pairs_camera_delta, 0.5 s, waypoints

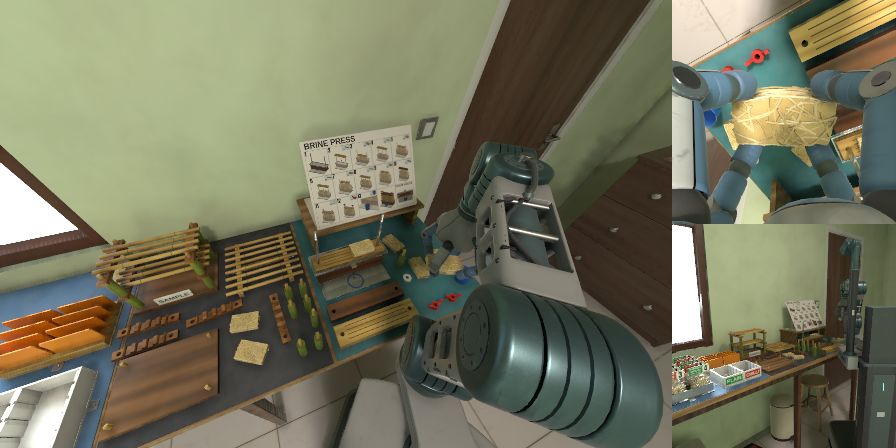R 267 92 549, 0 71 70, -63 -55 55, 64, tips 0 -42 158, 42 0 158, 0 41 158, -42 0 158. Base. Head 25 45. Camera 708, 0 -71 -71

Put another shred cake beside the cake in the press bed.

position x=-58 y=-16 z=+18 rotation rx=+0.0 ry=-5.7 rz=-5.7 grip=-15 thumb thumb_x=+0 thumb_y=+3 thumb_z=+0 index index_x=-4 index_y=+0 index_z=-1 middle middle_x=+0 middle_y=-4 middle_z=-1 ring ring_x=+3 ring_y=+0 ring_z=+0 | base forward=+0 left=+0 turn_left=+0.0
